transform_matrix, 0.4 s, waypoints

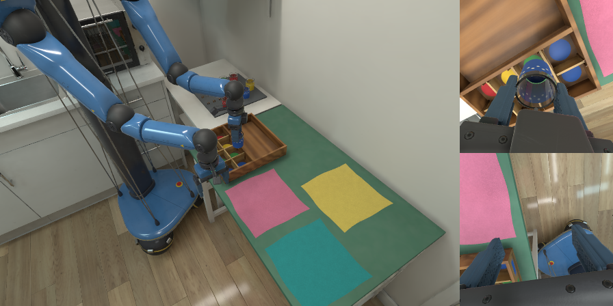R 636 -151 162, 0 0 -100, -50 -87 0, 94. L 580 134 159, 0 0 -100, 30 -95 0, 53. Base. Camera 1019 -601 920, -39 58 -71, 87 49 -7
right matrix: 0.867 -0.499 -0.001 0.636 -0.499 -0.867 -0.002 -0.151 0.000 0.002 -1.000 0.162; gripper: 0.094
left matrix: 0.954 0.299 -0.002 0.580 0.299 -0.954 0.005 0.134 0.000 -0.005 -1.000 0.159; gripper: 0.053
base: 0.000 0.000 0.000

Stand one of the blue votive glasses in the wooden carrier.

right matrix: 0.867 -0.499 -0.001 0.636 -0.499 -0.867 -0.001 -0.151 -0.001 0.002 -1.000 0.162
left matrix: 0.969 0.246 0.000 0.618 0.246 -0.969 0.002 0.097 0.001 -0.002 -1.000 0.152; gripper: 0.048
